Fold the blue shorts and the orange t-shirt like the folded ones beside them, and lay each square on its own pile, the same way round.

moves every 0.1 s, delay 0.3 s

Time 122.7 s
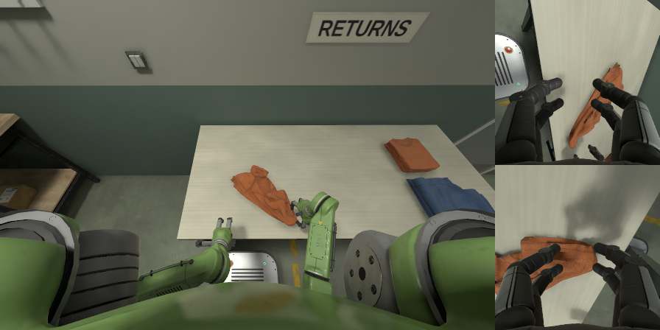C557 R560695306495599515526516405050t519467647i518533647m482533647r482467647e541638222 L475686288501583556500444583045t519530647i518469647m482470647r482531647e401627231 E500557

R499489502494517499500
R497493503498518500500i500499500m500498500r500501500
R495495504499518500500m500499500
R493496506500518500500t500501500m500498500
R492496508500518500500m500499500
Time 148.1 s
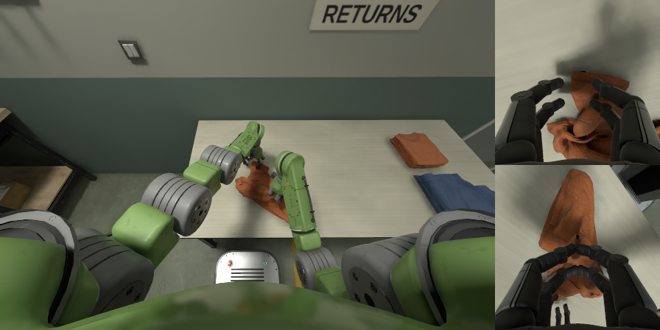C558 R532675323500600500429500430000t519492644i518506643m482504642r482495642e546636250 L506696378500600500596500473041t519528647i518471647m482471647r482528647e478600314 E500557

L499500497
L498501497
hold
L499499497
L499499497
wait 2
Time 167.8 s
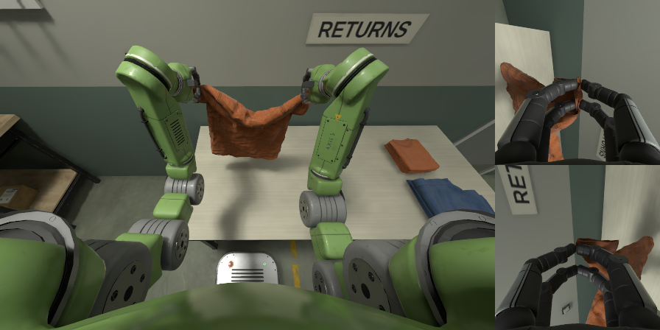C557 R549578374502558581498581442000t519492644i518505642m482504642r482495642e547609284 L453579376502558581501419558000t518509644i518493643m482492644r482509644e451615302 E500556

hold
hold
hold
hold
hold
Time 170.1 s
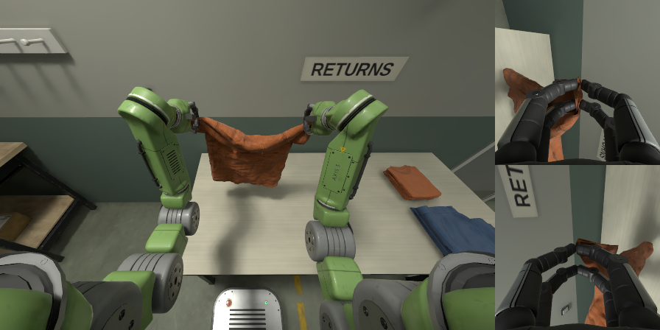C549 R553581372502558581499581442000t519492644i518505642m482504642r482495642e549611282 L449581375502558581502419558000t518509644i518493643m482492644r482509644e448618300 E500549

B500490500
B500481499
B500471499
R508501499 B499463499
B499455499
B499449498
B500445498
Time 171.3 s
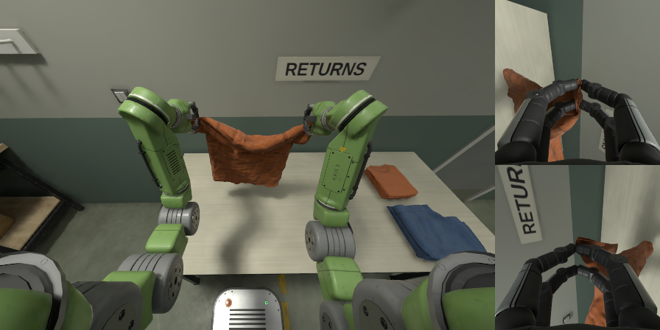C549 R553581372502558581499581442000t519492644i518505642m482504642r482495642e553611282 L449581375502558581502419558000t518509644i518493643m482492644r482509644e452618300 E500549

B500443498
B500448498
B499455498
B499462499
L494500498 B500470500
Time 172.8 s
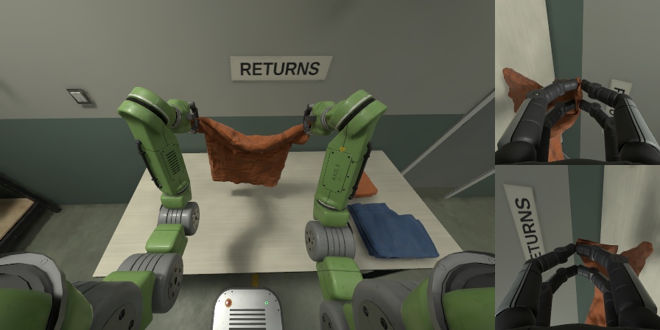C549 R553581372502558581499581442000t519492644i518505642m482504642r482495642e550611282 L450581375502558581501419558000t518509644i518493643m482492644r482509644e449618300 E500549

hold
hold
hold
hold
hold
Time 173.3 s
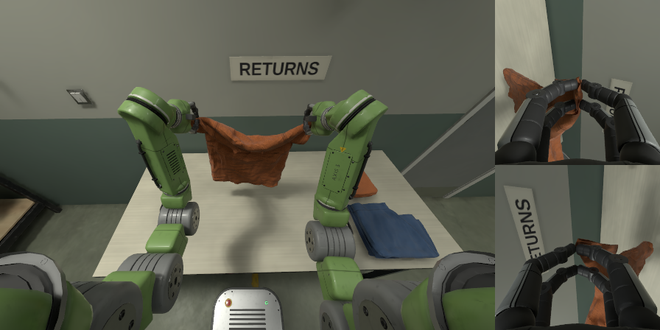C549 R553581372502558581499581442000t519492644i518505642m482504642r482495642e549611282 L449581375502558581502419558000t518509644i518493643m482492644r482509644e448618300 E500549

hold
hold
hold
hold
hold
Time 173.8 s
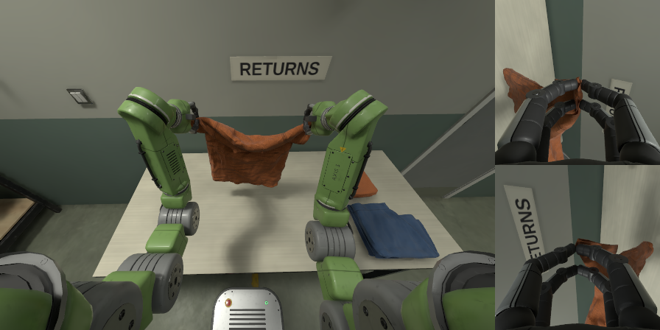C549 R553581372502558581499581442000t519492644i518505642m482504642r482495642e549611282 L449581375502558581502419558000t518509644i518493643m482492644r482509644e448618300 E500549

L499499498m500536474
R502499499 L498499498
R504498499 L497499498
R505498499 L496499498
R504498498 L496499498
R503498498 L496499498
R504498499500499500500 L496499497500499500500
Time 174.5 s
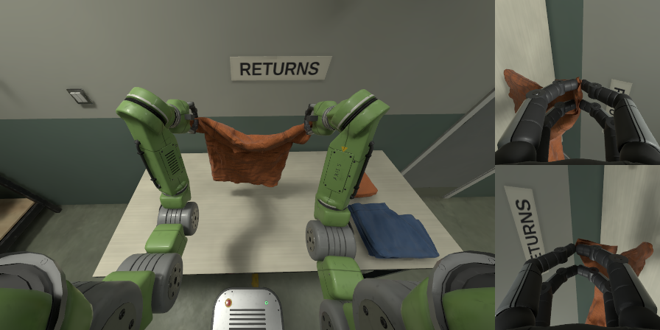C549 R554581372502558581499581442000t519492644i518505642m482504642r482495642e550611282 L448581374502558581502419558000t518509644i518493643m482492644r482509644e448618300 E500549

R504498499 L495499497
R504499499 L496499498
R504499499 L496499498
R504498499 L496499498
R504498498500500501500 L496499498
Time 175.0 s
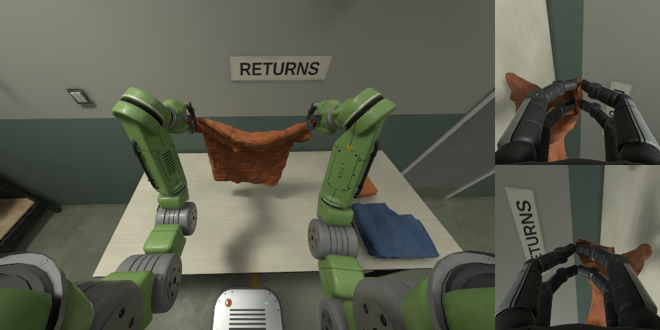C549 R556580372501558581499581442000t519492644i518505642m482504642r482495642e551610283 L446581374501558581501419558000t518509644i518493643m482492644r482509644e446618300 E500549

R503498498 L497499498
Re501499502 L498499498e499499497
hold
hold
R500500499 L500499498
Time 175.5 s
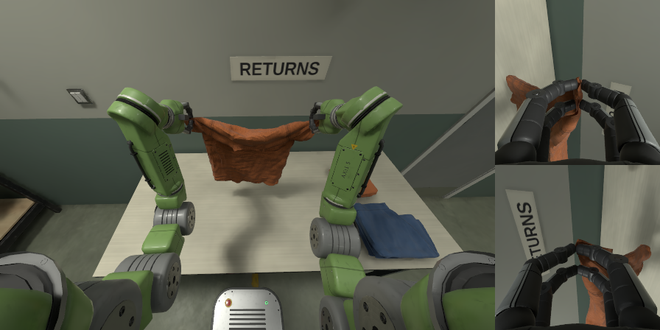C549 R558580372501558581499581442000t519492644i518505642m482504642r482495642e553610283 L444582374501558581501419558000t518509644i518493643m482492644r482509644e445618299 E500549

hold
hold
hold
R500499498
hold
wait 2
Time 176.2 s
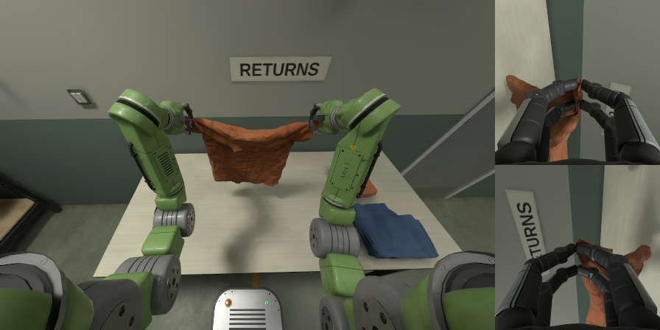C549 R558581372501558581499581442000t519492644i518505642m482504642r482495642e553611283 L444582374501558581501419558000t518509644i518493643m482492644r482509644e445618299 E500549

hold
hold
E500508
E500527
E500549
E500558
E500546
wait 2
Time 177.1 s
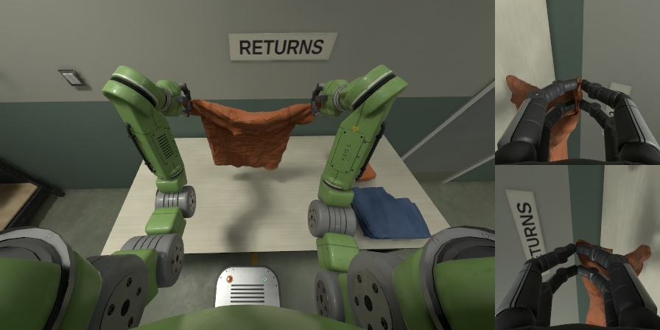C558 R558578375501558581499581442000t519492644i518505642m482504642r482495642e553608285 L444579376501558581501419558000t518509644i518493643m482492644r482509644e445615301 E500558

hold
hold
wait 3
R500501501 L500501501
R499508515 L500509514
R498516529499500499500 L499517529499499499500
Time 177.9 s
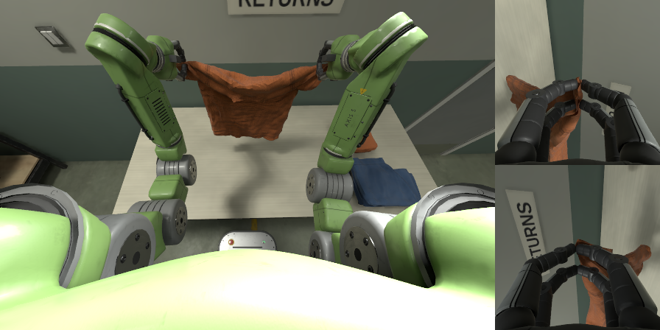C563 R558577376501558581499581442000t519492644i518505642m482504642r482495642e553607287 L444577378501558581501419558000t518509644i518493643m482492644r482509644e445614303 E500563

R498522534 L500523534
R498523532499500500500 L500525532499500500500
R498523526499499500500 L500524525499500500500
R498522519499499500500 L499524518
R499523512499500500500 L500524512500500500500
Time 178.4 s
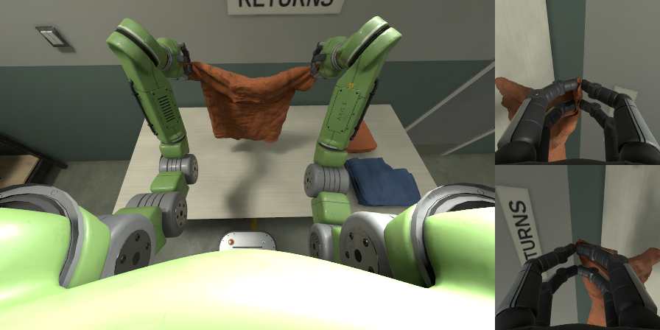C563 R557585390501560580499580440000t519492644i518505642m482504642r482495642e552608292 L444587391501560580501420560000t518509644i518493643m482492644r482509644e446617304 E500563

R499523508 L500525508499500500500
R500525505499500500500 L500525505498499500500
R500526501497500500500 L500527501498499499500
R500527495496500500500 L500529495496500500500
R500529489495500500500 L500528489495500500500
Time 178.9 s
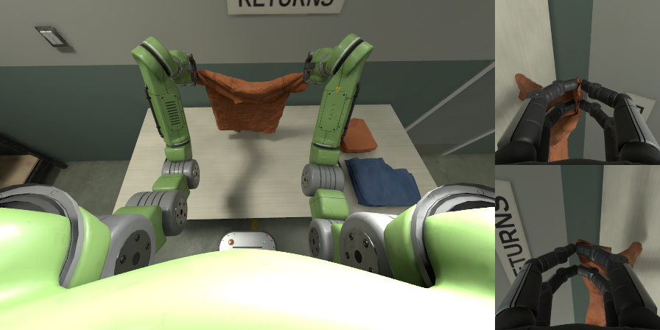C563 R557598398501562578499578438000t519492644i518505642m482504642r482495642e551613293 L444601399501562578500422562000t518509644i518493643m482492644r482509644e446621302 E500563

R500529484495500500500 L499528483495500500500
R500528480495500500500 L499529480495500500500
R500528477494500500500 L500528478494500500500
R500528477494500500500 L500527478494500500500
R500526479494500500500 L500526478495500500500
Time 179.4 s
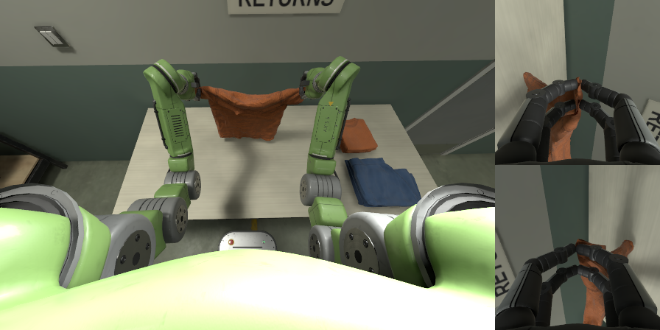C563 R557614392501569573499573431000t519492644i518505642m482504642r482495642e551619285 L444617393501569573501427569000t518509644i518493643m482492644r482509644e446628293 E500563

R500525479495500500500 L500525479495500500500
R500524478495500500500 L500524478495500500500
R500523477495500500500 L499523477495500500500
R500522475495500500500 L499522475495500500500
R500521474495500500500 L500522474495499500500
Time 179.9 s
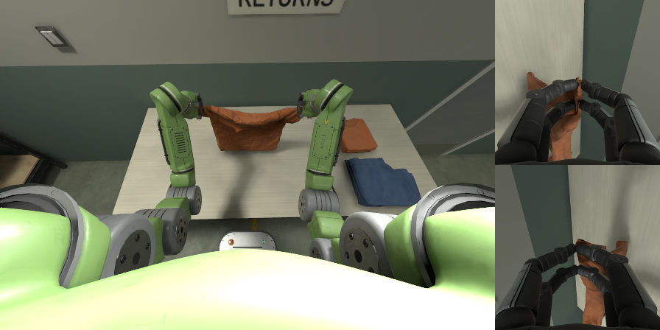C563 R557627382501575566499566425000t519492644i518505642m482504642r482495642e550624278 L444630383501575566501434575000t518509644i518493643m482492644r482509644e447633285 E500563

R500521473495500500500 L500521473495499500500
R500521473495500500500 L500521473495500500500
R500521472495500500500 L500520472495500500500
R500520472495500499500 L500520472495500499500
R500519472495500499500 L500519471495500499500e501509480
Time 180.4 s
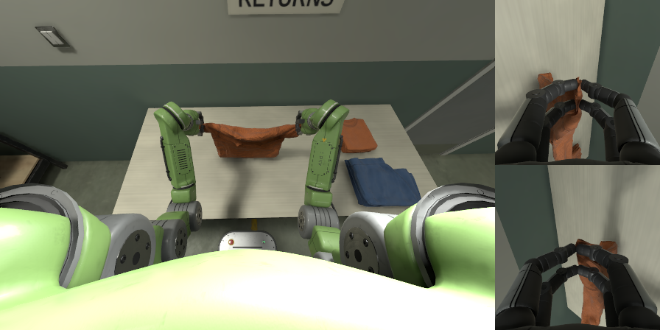C563 R557640367500581559499559419000t519492644i518506642m482504642r482495642e549629264 L444643369500581559501441581000t518509644i518493643m482492644r482509644e447639271 E500563

R500518471495500500500e498504478 L500519471495500500500
R500518471495500501500e498502477 L500518471495500500500
R500517471495500500500e497501477 L500517472495500500500
R500518471495500500500e497502478 L500518471494500500500
R499517471494500500500e497500479 L500517471494500500500
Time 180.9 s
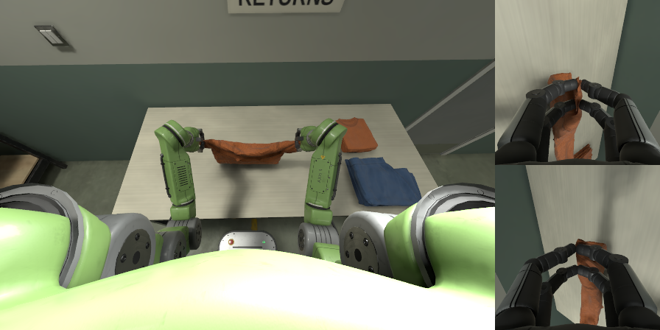C563 R557649354501585552499552415000t519492644i518506642m482504642r482495642e548631254 L444652355501585553500447585000t518509644i518493643m482492644r482509643e448642260 E500563

R499517471494500500500e497499480 L500517471494500500500
R500516471494500500500e497502481 L500516471494500500500
R500515471494500500500e497505482 L499515471494500500500
R500515470494500500500e497507482 L499514470494500500500
R500514469494500500500e497508482 L500514469494500500500e502498476
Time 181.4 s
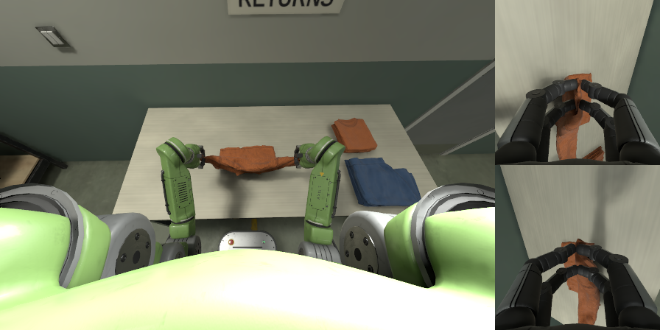C563 R556659339501590544499544410000t519492644i518506643m482504642r482495642e547632242 L444662340501590544501456590000t518509644i518493643m482492644r482508643e448643247 E500563

R500513469494500500500e497506482 L500514469494500500500
R500513469494500500500 L500513469494500500500m500537473
R500500499500500500500 L500499499500500500500
hold
L500497509
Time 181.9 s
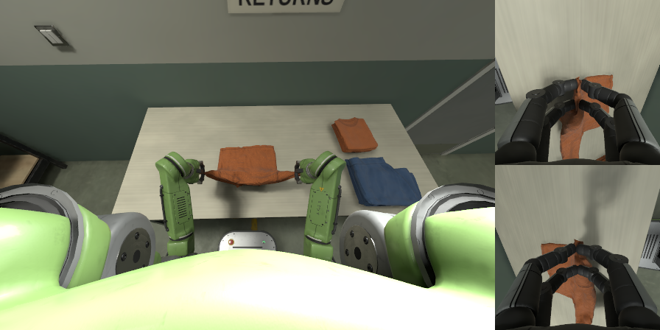C563 R556667321500594533499533406000t519492644i518506643m482504642r482495642e544634229 L444669322501594533501467594000t518509644i518493643m482492644r482508643e450642232 E500563

hold
hold
hold
hold
hold
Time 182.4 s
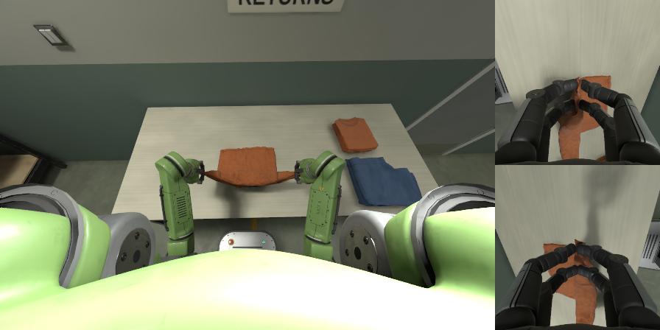C563 R556665324500594535499535406000t519492644i518506643m482504642r482495642e545634231 L444668326501594535501465594000t518509644i518493643m482492644r482508643e450642234 E500563

hold
hold
R500499500
hold
hold
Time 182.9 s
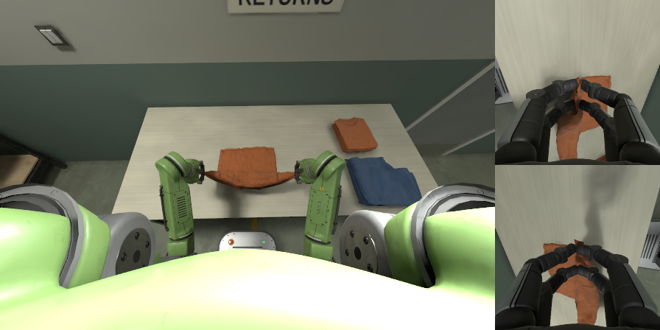C563 R556665324500594535499535406000t519492644i518506643m482504642r482495642e545634231 L444667326501594535501465594000t518509644i518493643m482492644r482508643e450643235 E500563

hold
hold
hold
hold
Re500504501 Le500499500
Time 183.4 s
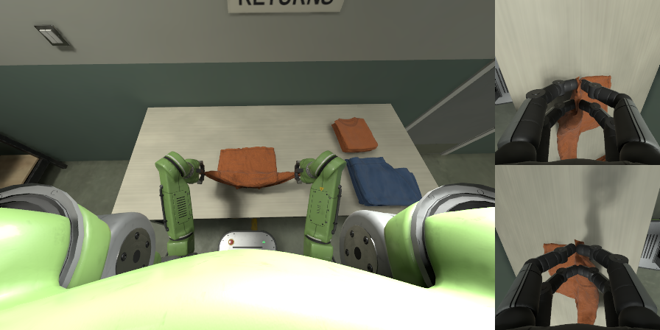C563 R556665324500594535499535406000t519492644i518506643m482504642r482495642e545634232 L444667326501594535501465594000t518509644i518493643m482492644r482508643e450643235 E500563

hold
Re500506502 Le500499500
hold
hold
hold
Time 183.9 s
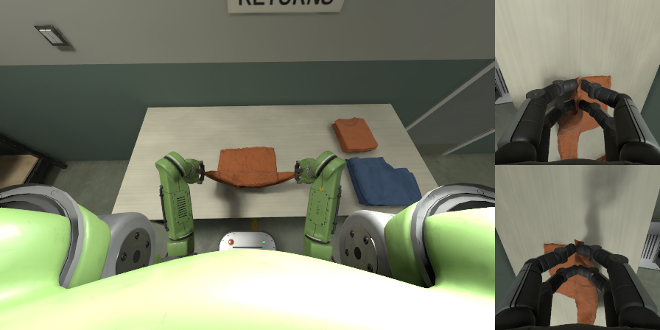C563 R556665324501594535499535406000t519492644i518506643m482504642r482495642e545635232 L444667326501594535501465594000t518509644i518493643m482492644r482508643e450642235 E500563

B498500500
B489500500
B474500500
B460500500
B450501500
B445501500
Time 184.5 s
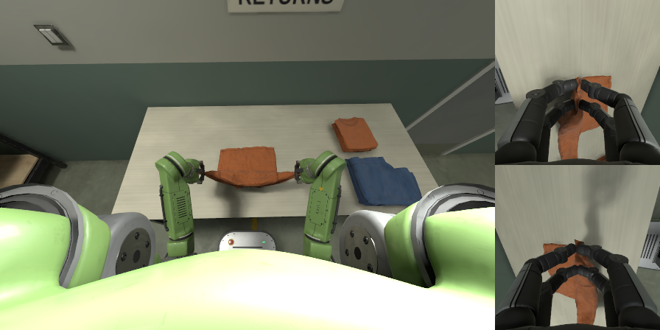C563 R556665323500594535499535406000t519492644i518506643m482504642r482495642e545636228 L444668325501594535501465594000t518509644i518493643m482492644r482508643e450642230 E500563

B445500500
B450500500
B460500500
B474500500
B489500500
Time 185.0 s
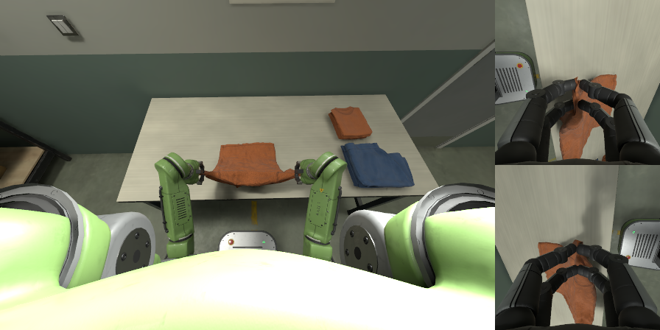C563 R556664325501593536499536407000t519492644i518506643m482504642r482495642e545636232 L444667327501593536501464593000t518509644i518493643m482492644r482508643e450642235 E500563

hold
hold
hold
hold
hold
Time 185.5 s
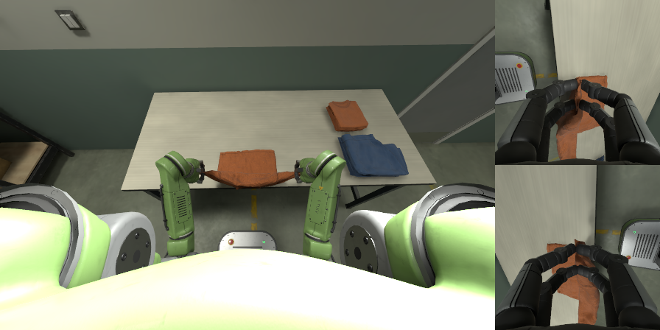C563 R556665325500594535499535406000t519492644i518506643m482504642r482495642e545636234 L444667327501594535501465594000t518509644i518493643m482492644r482508643e450642236 E500563

B500500500
hold
hold
hold
hold
